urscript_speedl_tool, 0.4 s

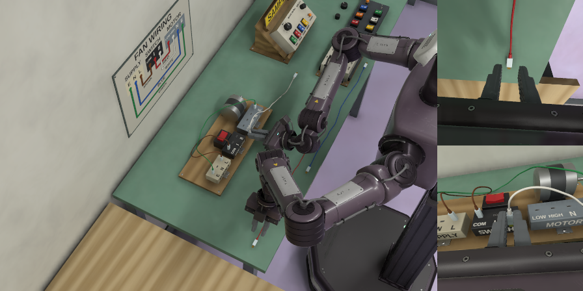R 83 1578 1109, -83 35 44, 48 6 87, 8. L 93 1611 763, -16 94 -30, 87 -1 -49, 22. Base. Camera 1667, -2 83 56, 100 2 0

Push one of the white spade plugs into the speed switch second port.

speedl(in_tool([0.017, -0.006, 0.112, -0.03, 0.01, -0.09]), a=5) # right
rq_move(255) # right
speedl(in_tool([0.001, 0.000, -0.001, 0.00, 0.00, 0.00]), a=5) # left
rq_move(203) # left
set_base([0.000, 0.000, 0.000])
